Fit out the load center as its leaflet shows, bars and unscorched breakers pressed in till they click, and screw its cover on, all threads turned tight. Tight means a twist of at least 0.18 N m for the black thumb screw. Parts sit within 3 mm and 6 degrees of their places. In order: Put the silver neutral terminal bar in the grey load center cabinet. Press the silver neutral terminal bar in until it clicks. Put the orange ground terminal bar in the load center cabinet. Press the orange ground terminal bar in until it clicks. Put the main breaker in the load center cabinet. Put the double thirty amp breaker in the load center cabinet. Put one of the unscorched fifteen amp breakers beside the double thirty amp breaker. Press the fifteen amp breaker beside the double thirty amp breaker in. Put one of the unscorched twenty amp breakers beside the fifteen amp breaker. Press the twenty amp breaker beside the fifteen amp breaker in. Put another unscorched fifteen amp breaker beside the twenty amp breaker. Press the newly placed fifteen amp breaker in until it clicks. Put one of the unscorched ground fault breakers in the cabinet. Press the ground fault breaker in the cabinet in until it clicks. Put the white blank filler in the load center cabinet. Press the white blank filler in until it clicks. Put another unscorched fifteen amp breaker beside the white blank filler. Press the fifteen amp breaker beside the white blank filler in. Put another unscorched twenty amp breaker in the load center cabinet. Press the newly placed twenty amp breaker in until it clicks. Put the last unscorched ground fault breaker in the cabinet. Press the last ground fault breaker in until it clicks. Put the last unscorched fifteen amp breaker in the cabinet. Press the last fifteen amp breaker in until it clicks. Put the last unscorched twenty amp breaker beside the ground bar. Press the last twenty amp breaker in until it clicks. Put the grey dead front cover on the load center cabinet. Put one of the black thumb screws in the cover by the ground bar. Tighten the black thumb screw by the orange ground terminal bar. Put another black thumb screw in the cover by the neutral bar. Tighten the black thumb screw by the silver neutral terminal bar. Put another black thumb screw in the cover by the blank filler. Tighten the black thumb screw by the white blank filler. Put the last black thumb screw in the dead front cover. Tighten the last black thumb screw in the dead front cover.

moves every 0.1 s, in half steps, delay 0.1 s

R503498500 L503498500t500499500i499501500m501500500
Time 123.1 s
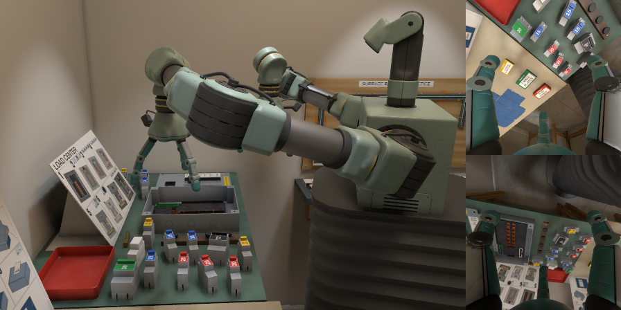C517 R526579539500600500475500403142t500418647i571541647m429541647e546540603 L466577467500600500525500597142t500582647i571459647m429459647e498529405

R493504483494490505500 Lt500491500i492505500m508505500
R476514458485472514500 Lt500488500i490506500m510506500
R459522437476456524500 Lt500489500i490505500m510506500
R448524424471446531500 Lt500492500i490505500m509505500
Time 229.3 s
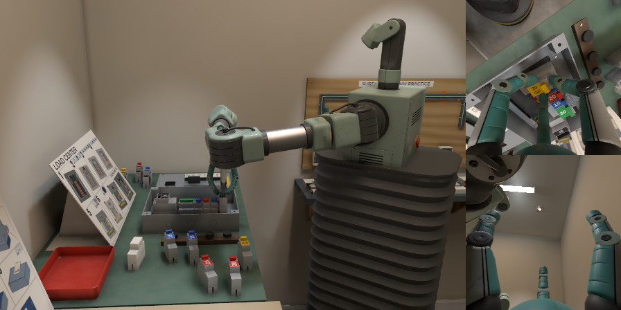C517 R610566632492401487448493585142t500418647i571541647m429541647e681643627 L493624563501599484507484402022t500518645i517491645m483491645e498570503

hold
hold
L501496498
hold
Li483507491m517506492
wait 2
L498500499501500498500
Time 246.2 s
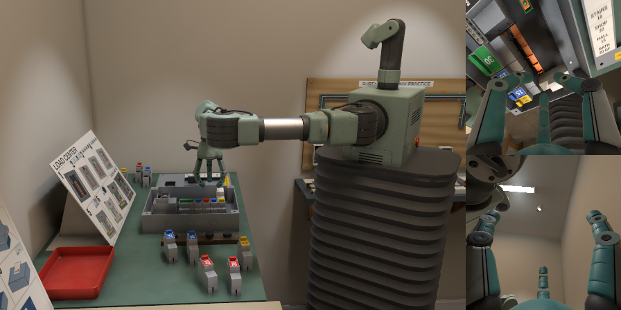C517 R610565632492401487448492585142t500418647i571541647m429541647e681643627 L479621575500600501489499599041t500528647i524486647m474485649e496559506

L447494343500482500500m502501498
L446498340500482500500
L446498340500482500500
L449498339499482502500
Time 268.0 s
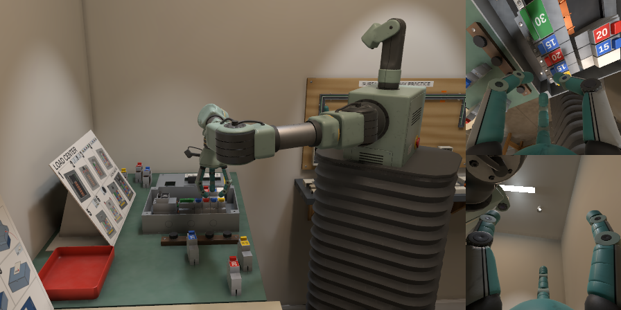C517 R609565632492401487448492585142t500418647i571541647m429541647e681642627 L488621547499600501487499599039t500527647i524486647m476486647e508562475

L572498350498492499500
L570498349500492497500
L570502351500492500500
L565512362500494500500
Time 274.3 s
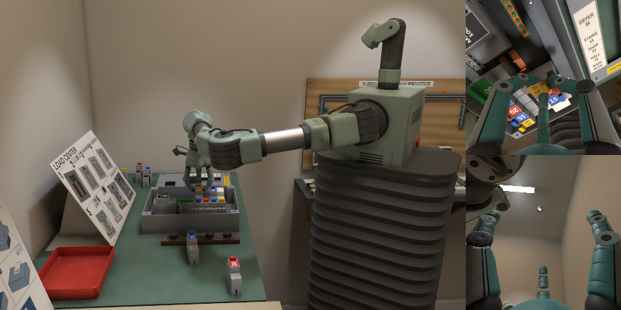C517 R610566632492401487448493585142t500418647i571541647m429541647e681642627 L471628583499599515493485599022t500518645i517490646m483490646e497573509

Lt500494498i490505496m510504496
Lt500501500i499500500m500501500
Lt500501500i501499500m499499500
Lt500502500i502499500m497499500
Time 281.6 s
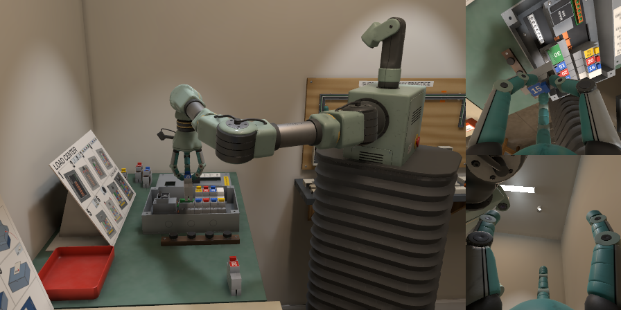C517 R609566632492401487448493585142t500418647i571541647m429541647e681642626 L465605551499599510486490599023t500519645i517491646m483491645e503560484

L480510664510510502500
L484528651508508503500
L497566605
L511594554503502502500
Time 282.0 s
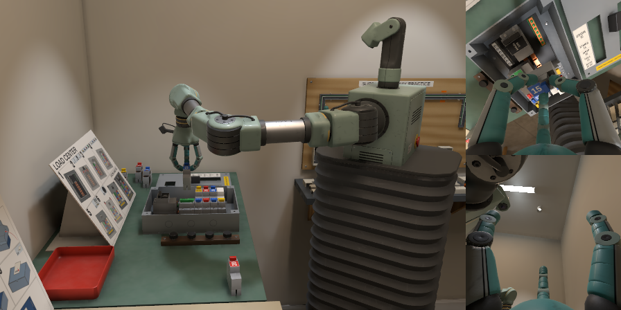C517 R609566632492401487448493585142t500418647i571541647m429541647e681642626 L461608579499599515492485599023t500519645i517491646m483491645e496562507

L516596516
L514574500
L510542497i482508490m517507491
hold
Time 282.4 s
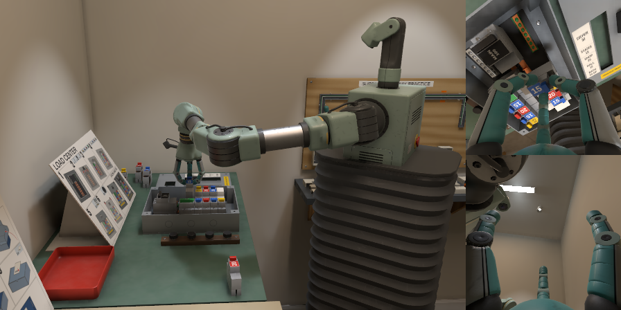C517 R610565632492401487448492585142t500418647i571541647m429541647e681642626 L463623583498599516493484598023t500519645i517491646m483491645e497571511

L504502501
hold
hold
hold
L507500497
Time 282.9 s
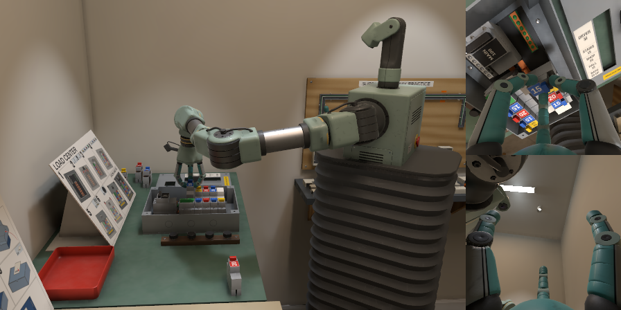C517 R610566632492401487448493585142t500418647i571541647m429541647e681642626 L464624583498599516493484598023t500519645i517491646m483490645e497573511

L510502497500502500500
L510508500
L507512500
L504514501
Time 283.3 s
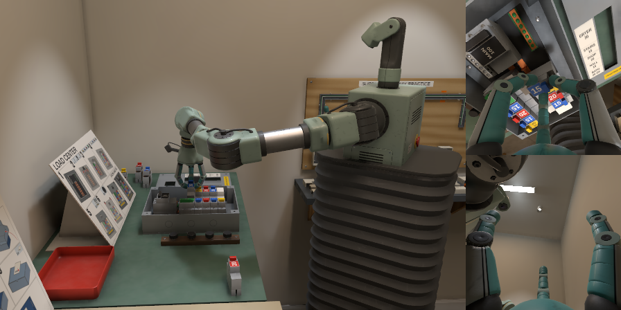C517 R610566632492401487448493585142t500418647i571541647m429541647e681642626 L464626583498599516493484598023t500519645i517491646m483490645e497574510

L503510500
L503506500
hold
L503498500
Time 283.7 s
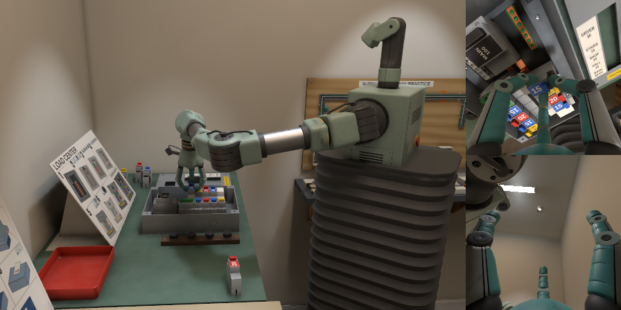C517 R609566632492401487448493585142t500418647i571541647m429541647e681642626 L465628583498599516493484598023t500519645i517491646m483490645e497575510

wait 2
Lt500494498i491504496m509504497
Lt500499500i499500500m501500500
Lt500501500i501499500m499499500
Lt500503500i502499500m498499500
Lm498499500
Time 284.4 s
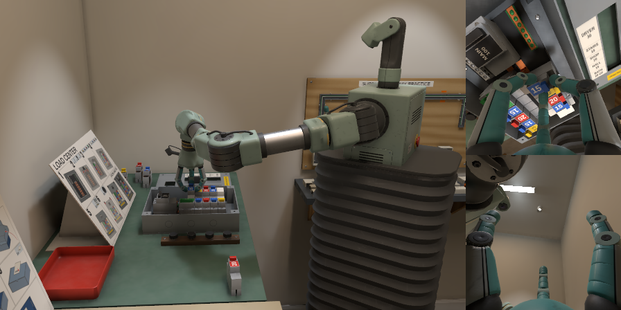C517 R609566632492401487448493585142t500418647i571541647m429541647e681642626 L464628583498599516493484598026t500520646i519489647m482490646e497575510

hold
Lm498499500
Lt500499499m498499500
L500496503496500499500
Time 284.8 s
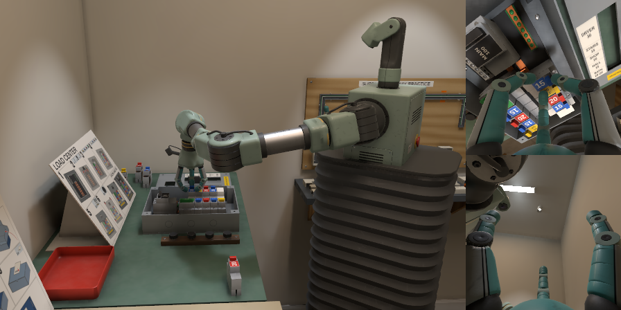C517 R610566632492401487448493585142t500418647i571541647m429541647e681642626 L465628583498599516493484598029t500523646i520489646m481489645e497575510

L501496508487500498500m498499500
L501494516480500498500
L502490518474500499500t500499500m500500501
L487490515477498498500i501499499
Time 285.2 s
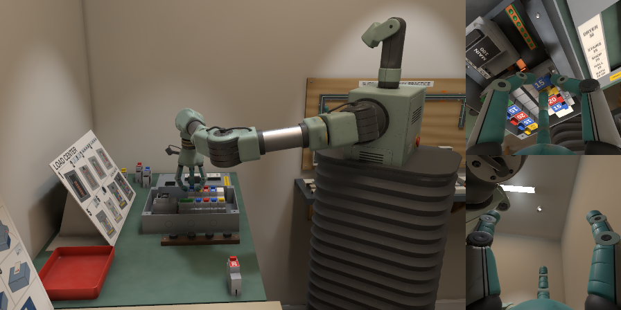C517 R609566632492401487448493585142t500418647i571541647m429541647e681642626 L464628584500600507493493600030t500522645i520489646m479488646e496572517

L464492506t500502501i501499500m500500501
L456502501t500503501i502499500m499499500
L468516497i501499501
L490526498500500500500t500502501
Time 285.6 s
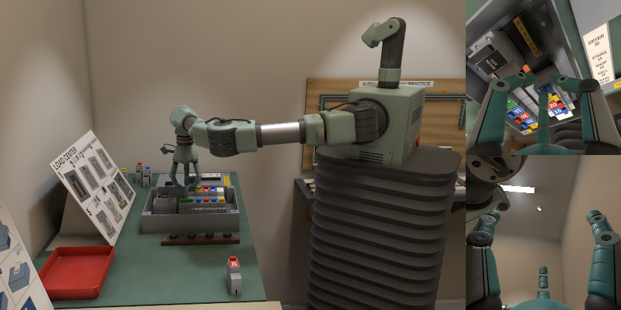C517 R610566632492401487448493585142t500418647i571541647m429541647e681642626 L459628585500600501492500600032t500524646i521488646m479488646e496569524

L501528498
L504530498m498499502
hold
Lm494498505
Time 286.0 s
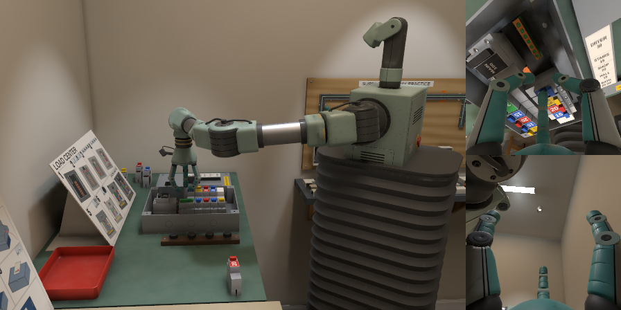C517 R610566632493401487448492585142t500418647i571541647m429541647e681642626 L459629585501600501492499600032t500526647i522488647m482489642e496570526

Lm493498506
L497524498m493498507
Lm492497507
L497522498m492497507
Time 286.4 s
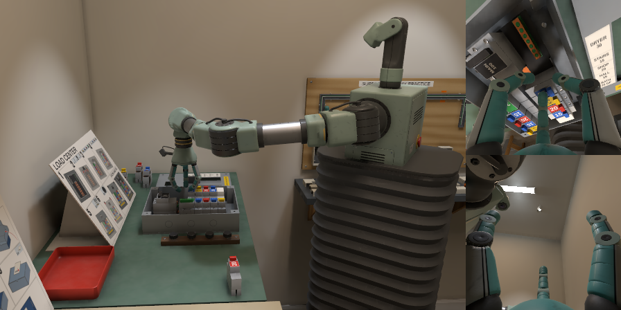C517 R610566632493401487448492585142t500418647i571541647m429541647e680642627 L459629585502600501492500600032t500526647i522488647m481488644e496570526

L497508498m491497507
L495492497t500502500i502499500m488496507
L497478493m488496506
L505466486m489495504
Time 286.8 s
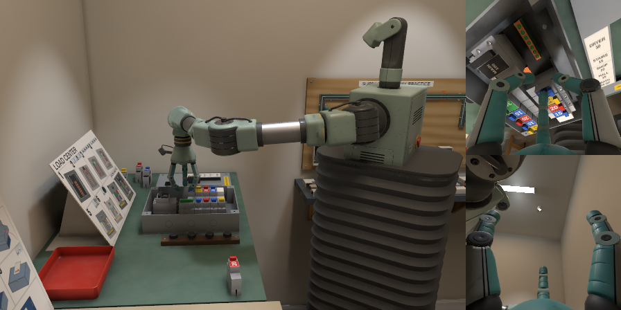C517 R609566633492401487448493585142t500418647i571541647m429541647e680642627 L458628585501600500493500600038t500527647i523487647m476487649e496568526

L521456456i501499500m492496502
L536452420m502500498
L549466385502498501500m506502496
L557482364500496500500m506502497
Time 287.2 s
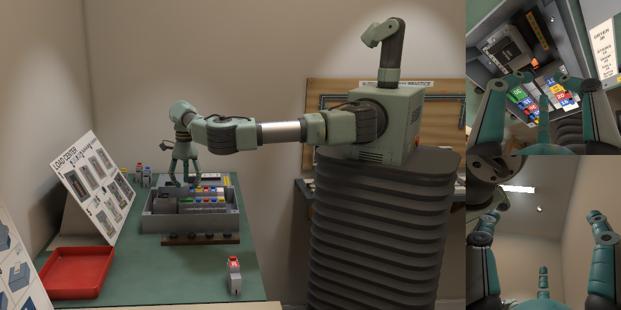C517 R610566632492401487448493585142t500418647i571541647m429541647e681642626 L461622577500600500493500600042t500527647i524486647m471484650e495566518

L560494352m504501498
L562498350498496499500
L563498348
L563498348500496497500
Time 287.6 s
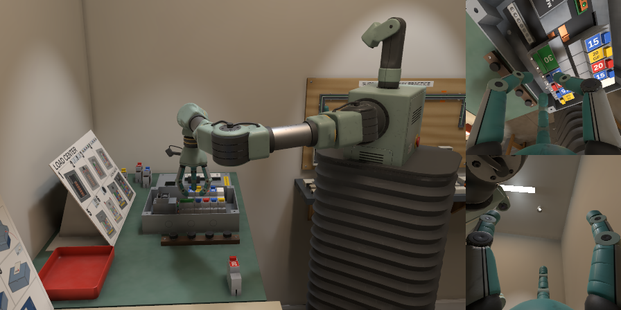C517 R609565632492401487448492585142t500418647i571541647m429541647e681642626 L471621552500600501490499600039t500527647i524486647m476486647e500565492

L563498348501496498500
L564496350500496500500
L564498350500496500500
L564496350498496499500
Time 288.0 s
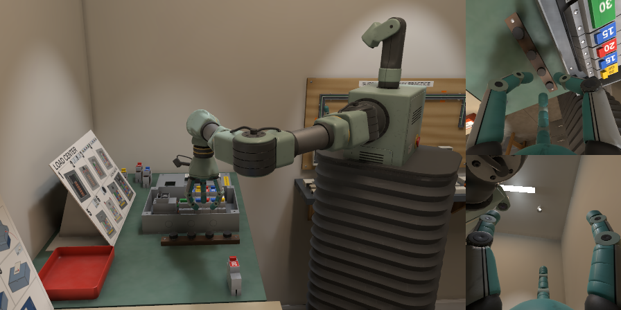C517 R609565632492401487448492585142t500418647i571541647m429541647e681642627 L482621523499600501488499599039t500527647i524486647m476486647e518562462

L562498350498496499500
L562498350498496499500
L563498351
L562500353500496500500e632464424
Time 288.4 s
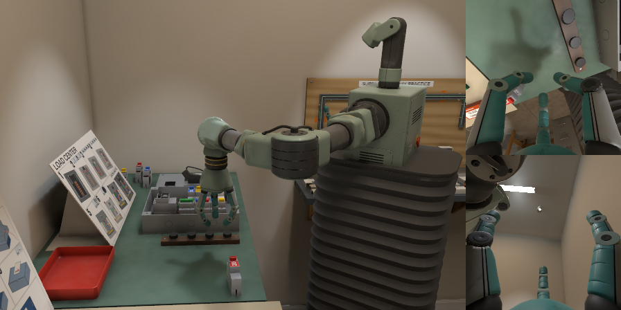C517 R609565632492401487448492585142t500418647i571541647m429541647e681642627 L492621498500600501486499599039t500527647i524486647m476486647e538556444

L557510364e619472442
L551522382
L537532416
L523536450
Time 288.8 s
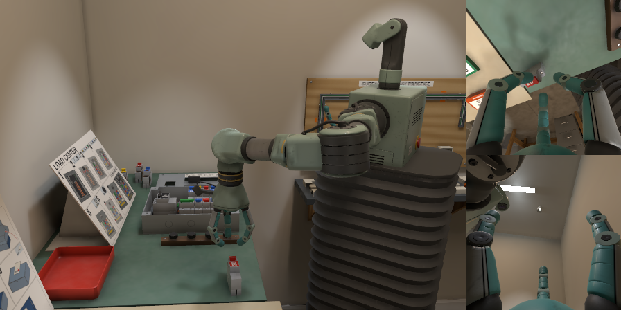C517 R610565632492401487448492585142t500418647i571541647m429541647e680643627 L501624477500600501484499599039t500527647i524486647m476486647e556552436

L511528478
hold
hold
hold
